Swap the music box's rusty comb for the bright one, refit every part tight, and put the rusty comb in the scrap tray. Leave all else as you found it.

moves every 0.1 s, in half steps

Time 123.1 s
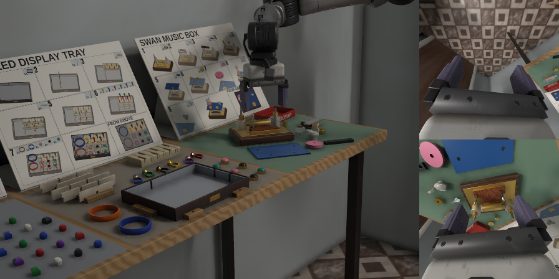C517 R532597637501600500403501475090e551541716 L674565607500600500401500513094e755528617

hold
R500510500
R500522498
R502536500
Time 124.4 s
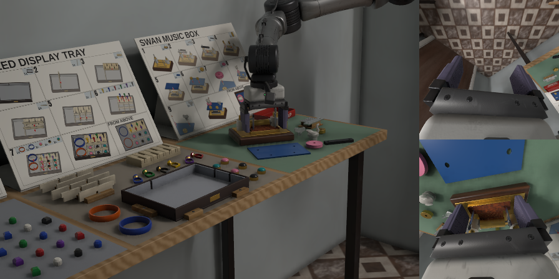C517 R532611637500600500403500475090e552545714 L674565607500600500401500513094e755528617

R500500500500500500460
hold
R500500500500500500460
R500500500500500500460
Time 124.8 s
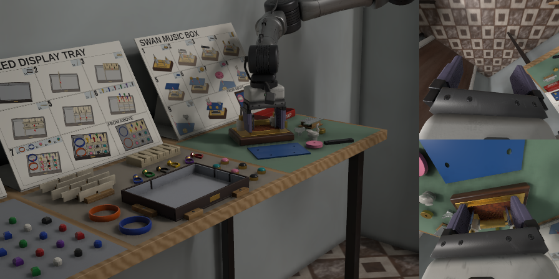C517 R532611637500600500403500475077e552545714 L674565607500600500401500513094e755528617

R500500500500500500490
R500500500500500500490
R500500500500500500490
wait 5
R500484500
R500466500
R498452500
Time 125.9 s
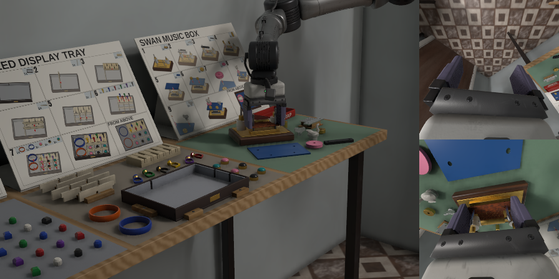C517 R532609637500600500403500475077e552544714 L674565607500600500401500513094e755528617

R500446500
R502446500
R504450501500502500500
R522468508500510500500
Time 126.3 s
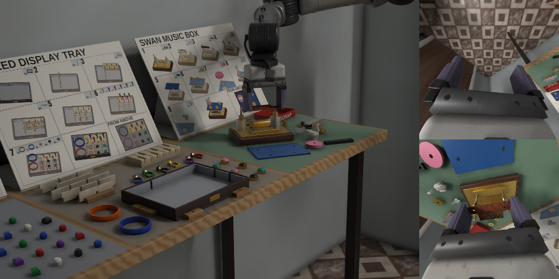C517 R532596637500600500403500476077e551540716 L674565607500600500401500513094e755528617

R547490519500518500500
R569508528500528500500
R585518533500534498500
R592524536500536498500
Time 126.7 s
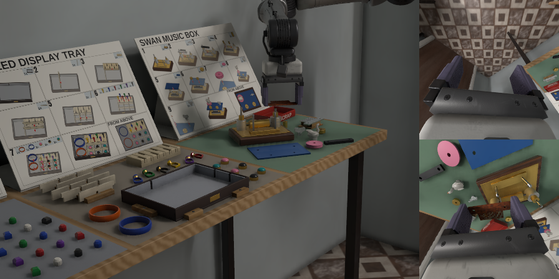C517 R546596642500600500400500495077e550536723 L674565607500600500401500513094e755528617

R592528537500536498500
R592532537502536498500
R593534535502538500500
R591536534500536500500
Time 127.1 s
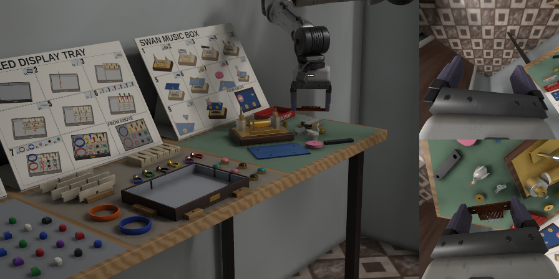C517 R567603650499600500403499523077e550534727 L674565607500600500401500513094e755528617

R589540534500534498500
R581542534500534498500
R571540528500530500500
R551536520500520500500
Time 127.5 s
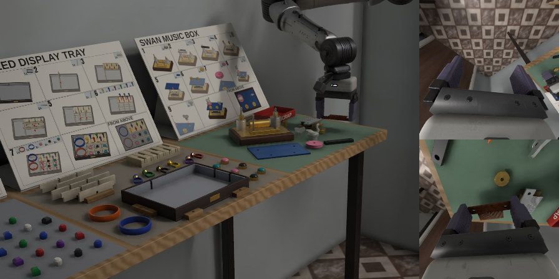C517 R584612657500600500412500547077e550538726 L674565607500600500401500513094e755528617

R529530510500510500500
R511516504500504498500
R502504502
hold
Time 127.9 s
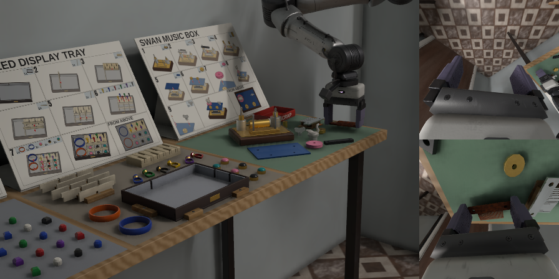C517 R588616659500600500414500551077e550540725 L674565607500600500401500513094e755528617

hold
R500508500
R500516500
R500518500
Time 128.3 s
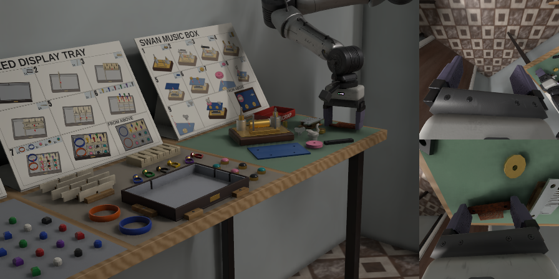C517 R588618659500600500414501551077e551541725 L674565607500600500401500513094e755528617

R500512500500500500513
hold
hold
hold
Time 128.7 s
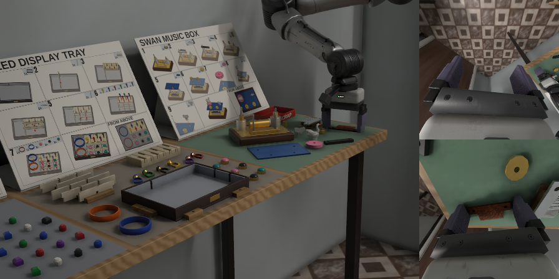C517 R588619659500600500414500551090e551542725 L674565607500600500401500513094e755528617

hold
hold
R500486500
R496468501500496500500
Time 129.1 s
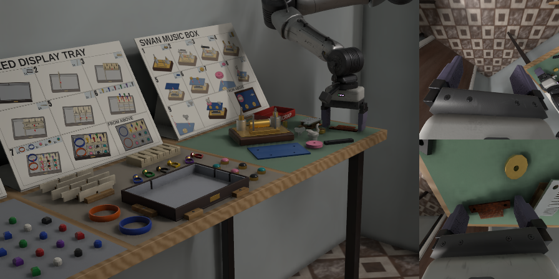C517 R588617659500600500414501551090e551541725 L674565607500600500401500513094e755528617

R485456507500474502500
R473454516500446502500
R464462522500426500500
R458472523500412500500
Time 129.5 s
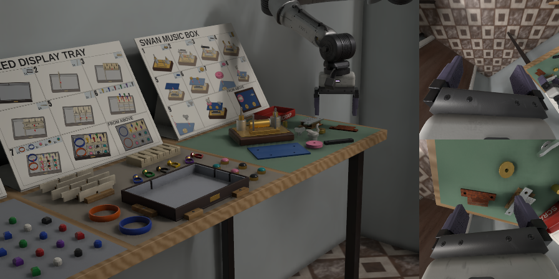C517 R582608663500600500400500509090e550532730 L674565607500600500401500513094e755528617

R456482526502408500500
R456488526502408500500
R458494525500412500500
R462500523500422500500
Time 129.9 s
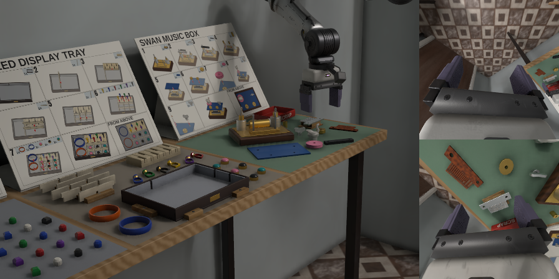C517 R573606668500600500417500444090e550522736 L674565607500600500401500513094e755528617

R471506517500442500500
R484512510500464500500
R493508504500482500500
hold
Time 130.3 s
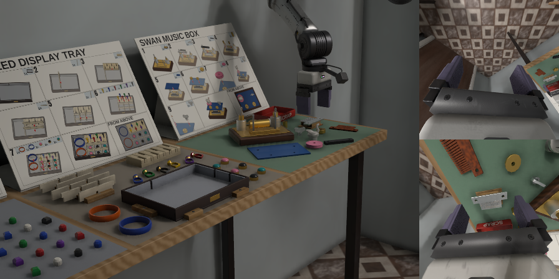C517 R569608670500600500433500426090e550520737 L674565607500600500401500513094e755528617

R500500500
hold
R500506500
R500526500
R500546500
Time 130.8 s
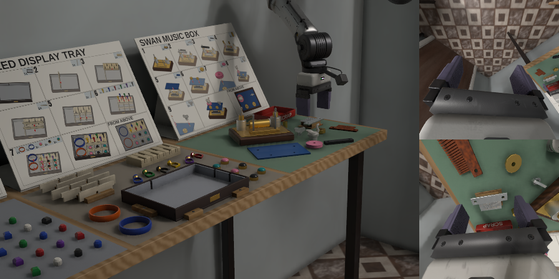C517 R569610670500600500433500426090e550521737 L674565607500600500401500513094e755528617

R502540500
R502524500
R500510500
hold
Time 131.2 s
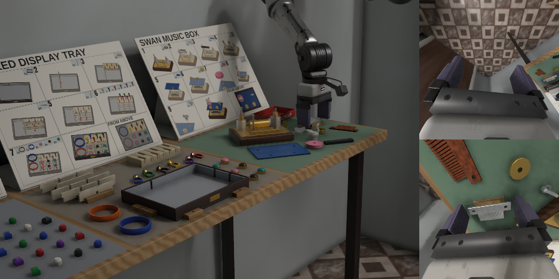C517 R570616670500600500433500426090e550525735 L674565607500600500401500513094e755528617

hold
R500500500500498500460
R500500500500498500460
R500500500500500500460
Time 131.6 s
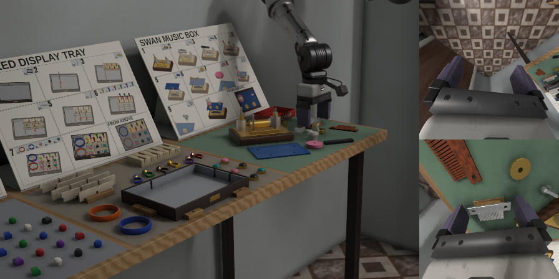C517 R569616670500600500433500426090e550525735 L674565607500600500401500513094e755528617

hold
hold
R500500500500500500460
R500498500500500500490
R500500500500500500490
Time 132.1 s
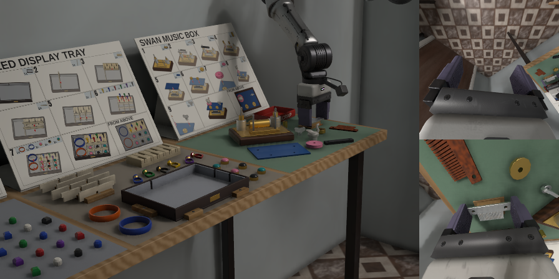C517 R570616670500600500433500426077e550525735 L674565607500600500401500513094e755528617

R500500500500500500490
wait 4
R500482498
R498464498
R488448492500504500500
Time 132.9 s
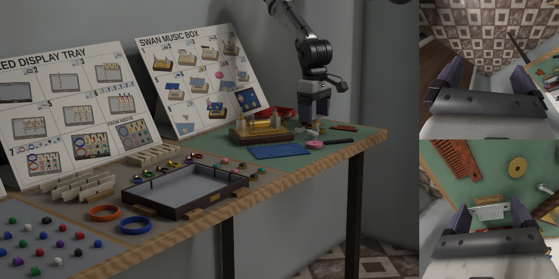C517 R569613670500600500433500426077e550523736 L674565607500600500401500513094e755528617

R477440480500510500500
R457444460500520500500
R437454444500528500500
R427466436500532500500
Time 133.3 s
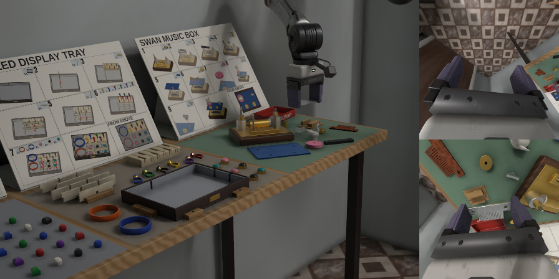C517 R560601662500600500423500436077e550522736 L674565607500600500401500513094e755528617

R424476432500534500500
R424484431500536502500
R424490431500536502500
R426494434498532502500e504548442
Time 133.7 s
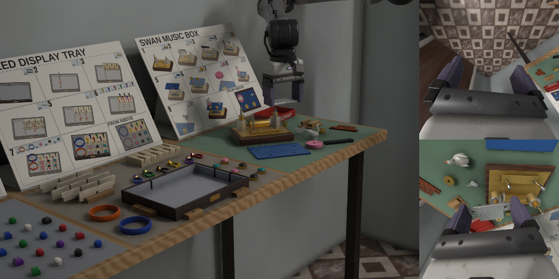C517 R543597647501600501409501459077e550534726 L674565607500600500401500513094e755528617

R434500443498530502500
R450506458500522502500
R470514474500514502500
R487510486
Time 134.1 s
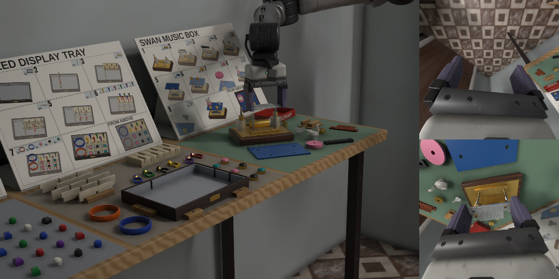C517 R532598637501600500403501475077e551541716 L674565607500600500401500513094e755528617

hold
R498500500
R498500500
hold
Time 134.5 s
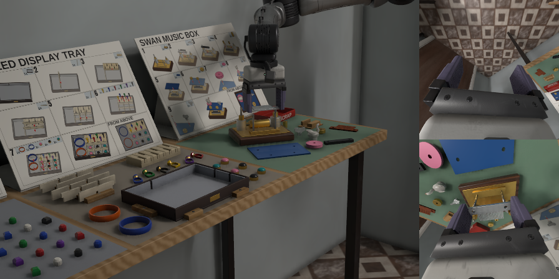C517 R532598637500600500403500475077e551541716 L674565607500600500401500513094e755528617

R500506500
R500510500
R500516500
R500518500
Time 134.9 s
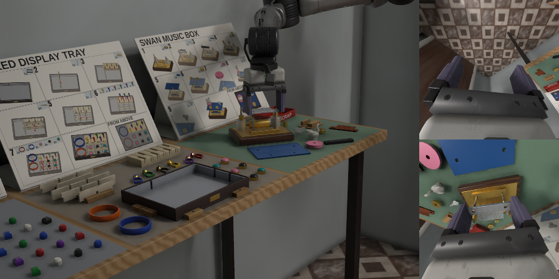C517 R532600637500600500403500475077e551542715 L674565607500600500401500513094e755528617

R500512500
hold
hold
R498516500
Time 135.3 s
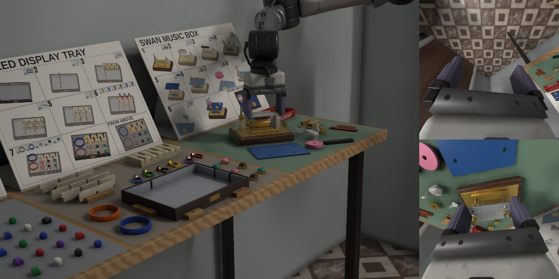C517 R532602637500600500403500475077e551543715 L674565607500600500401500513094e755528617

R500532500
R500542502
R500540500
R500526500
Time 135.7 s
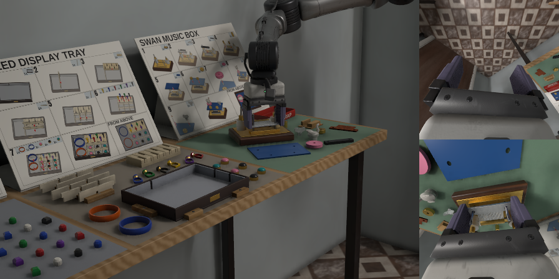C517 R532610637500600500403500475077e552546714 L674565607500600500401500513094e755528617

R500514500500500500513
hold
R500502500
hold
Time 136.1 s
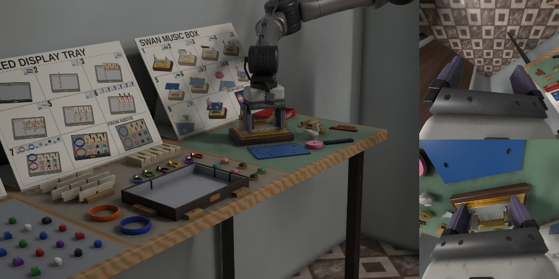C517 R532611637500600500403500475077e552546714 L674565607500600500401500513094e755528617

hold
hold
hold
hold
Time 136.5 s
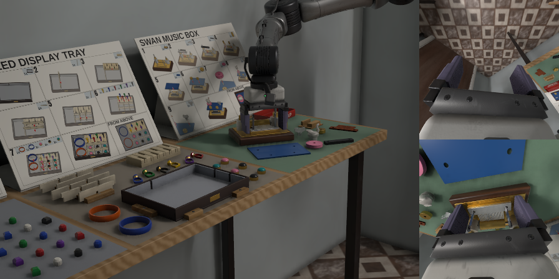C517 R532612637500600500403500475090e552546714 L674565607500600500401500513094e755528617

R500486500
R500468500
R498448500
R500438500500500500460
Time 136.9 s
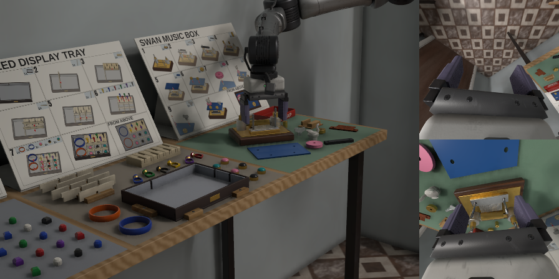C517 R532605637500600500403500475090e552544715 L674565607500600500401500513094e755528617

R504446499500496500460
R512462497500488500460
R532478495500472500500
R549488491500454500460
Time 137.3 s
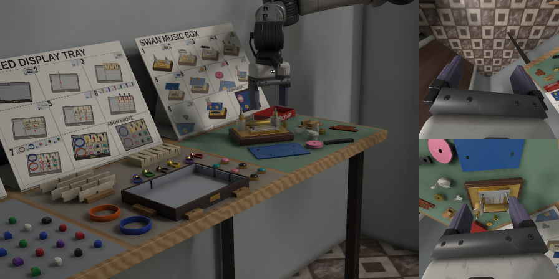C517 R535596637500600500406500465072e551541716 L674565607500600500401500513094e755528617

R565496488500440500460
R573502486500430500465
R577506487502428498500
R577508487502428498500
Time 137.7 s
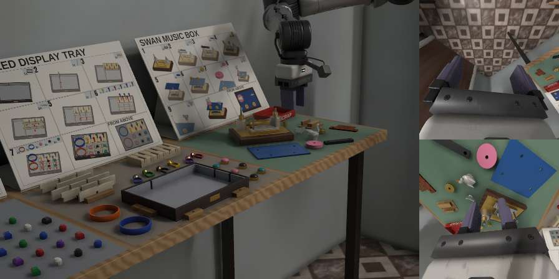C517 R553596633500600500441500419032e551542715 L674565607500600500401500513094e755528617

R575512488500428500500
R575516488500428500500
R575522488500428500500e507516476
R573528486500432500500e507514476
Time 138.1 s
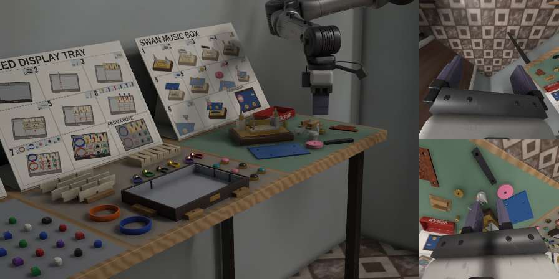C517 R569601631500600500492500400028e553546711 L674565607500600500401500513094e755528617

R563538490500440498500e509522477
R551544491500452498500
R534542495500470500500
R516532497500486500500
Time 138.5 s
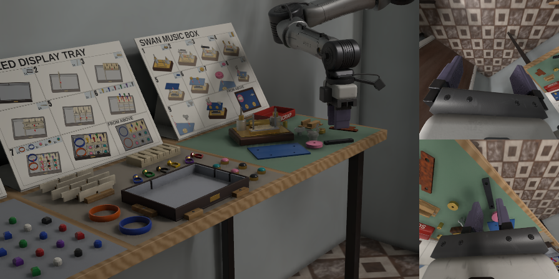C517 R579609629500600500523500403028e555551706 L674565607500600500401500513094e755528617

R502518500500496500500
hold
R500500500
hold
R500504500
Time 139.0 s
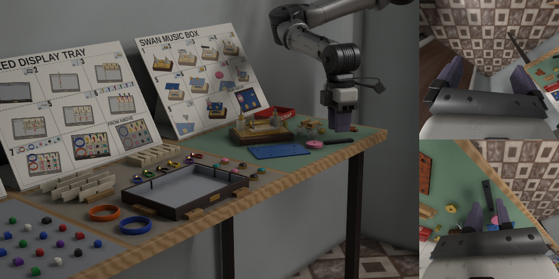C517 R579611629500600500524500403028e555552706 L674565607500600500401500513094e755528617

R500522500
R500540500500502500500
R502534500
R500518500
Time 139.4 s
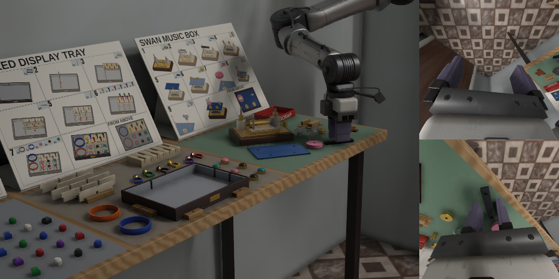C517 R579617629500600500523500403028e556554705 L674565607500600500401500513094e755528617

R498510498
R500512498
hold
hold
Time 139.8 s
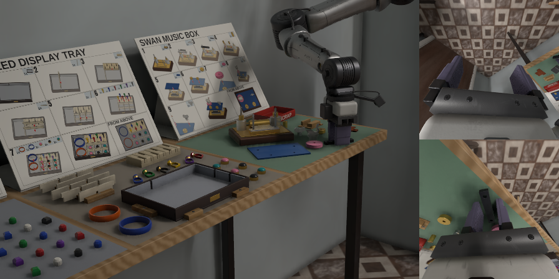C517 R579619629500600500523500403028e557555705 L674565607500600500401500513094e755528617

R498500500500500500472
R498500500
hold
hold
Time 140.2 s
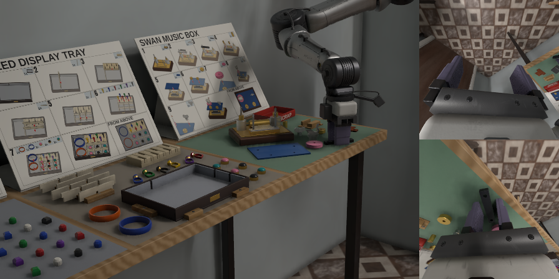C517 R579619629500600500523500403025e557555705 L674565607500600500401500513094e755528617

hold
hold
hold
hold
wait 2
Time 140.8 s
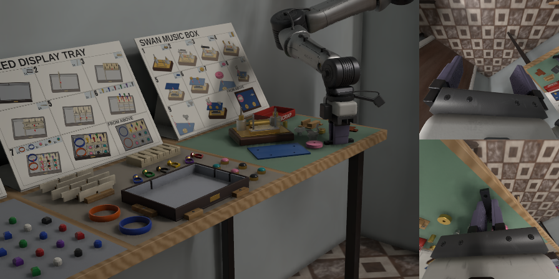C517 R579619629500600500523500403013e557555705 L674565607500600500401500513094e755528617

R500484500
R498468500
R490456502
R478454505
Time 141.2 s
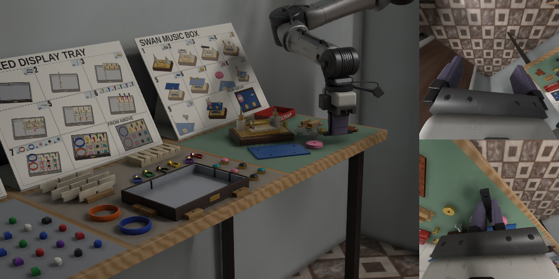C517 R578612629500600500523500403013e555553706 L674565607500600500401500513094e755528617

R453454508
R425458512
R407462516
R401466517500498500500
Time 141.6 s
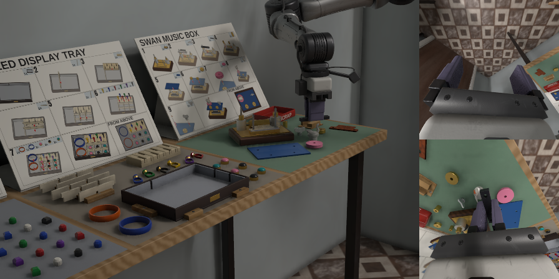C517 R561603632500600500523500403013e553546712 L674565607500600500401500513094e755528617

R399468518
R401472517
R405478516
R413484515
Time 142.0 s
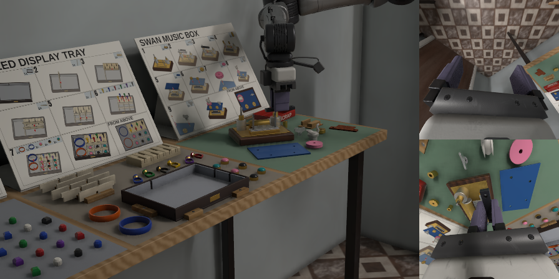C517 R539597636500600500524500403013e551541716 L674565607500600500401500513094e755528617

R437496510
R460504506500498502500
R482506502
hold
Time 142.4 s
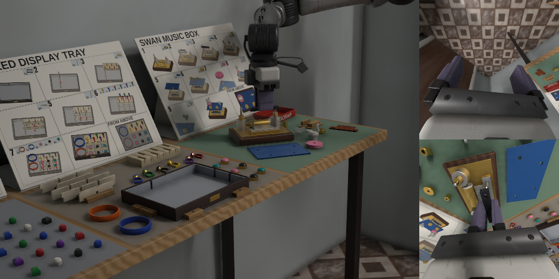C517 R532598637500600500525500403013e551541716 L674565607500600500401500513094e755528617

R500500500
hold
hold
R500506500
R500510498
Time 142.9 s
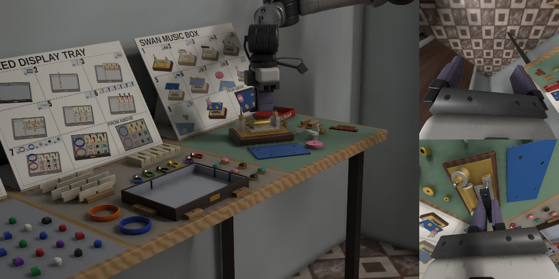C517 R532598637500600500525500403013e551541716 L674565607500600500401500513094e755528617

R502516498
R500518500
R500512502
hold
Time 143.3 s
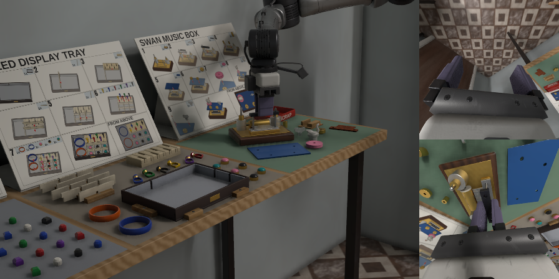C517 R532601637500600500525500403013e551542715 L674565607500600500401500513094e755528617

hold
hold
R500514500
R500530500
R502538500
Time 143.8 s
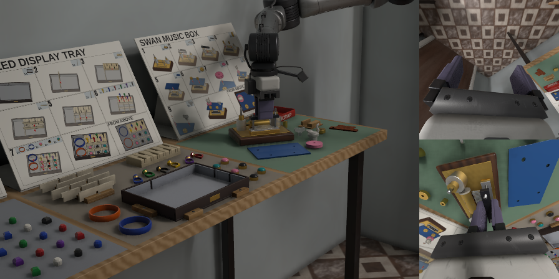C517 R532604637500600500525500403013e552543715 L674565607500600500401500513094e755528617

R502534500
R500524500
R500514500500500498515
hold
